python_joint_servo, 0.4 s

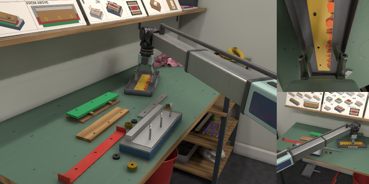R joints 36 94 275 275 3 -92 -147, 876 -589 28, 6 2 -100, -93 -36 -7, 65. Torso joints 496. Base. Camera 235 565 469, 47 -81 -36, -86 -51 3
arm.servo_j([0.631, 1.640, 0.275, 0.275, 0.054, -1.604, -2.564])
arm.gripper.move(0.065)
torso.move(0.496)
base.move(0.000, 0.000, 0.000)

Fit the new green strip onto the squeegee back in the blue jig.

arm.servo_j([0.670, 1.663, 0.264, 0.264, 0.221, -1.533, -2.600])
